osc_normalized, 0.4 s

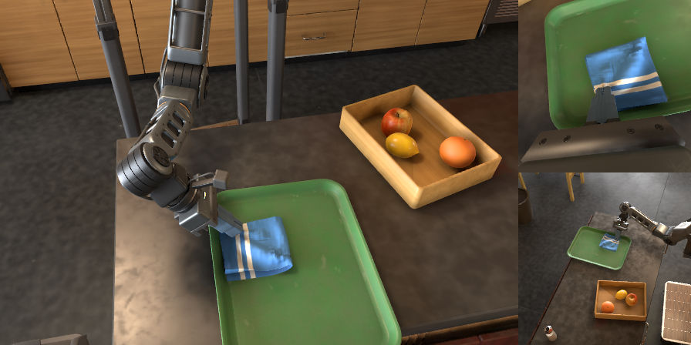R 824 -102 25, 14 61 -78, 98 -22 0, 2. Camera 1357 -230 750, -65 22 -72, 31 95 0

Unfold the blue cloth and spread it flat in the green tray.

[0.016, 0.121, 0.171, -0.195, 0.030, -0.001, 0.98]
